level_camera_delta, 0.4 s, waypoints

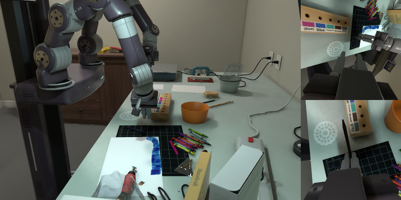R -17 381 885, 6 85 52, 99 0 -13, 7. L -19 261 1053, -9 77 -63, -11 -64 -76, 32. Base. Camera 442, 0 34 94, 100 1 0

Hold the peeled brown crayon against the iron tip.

R480493535527500496499 L495527458488499501500 B500500500
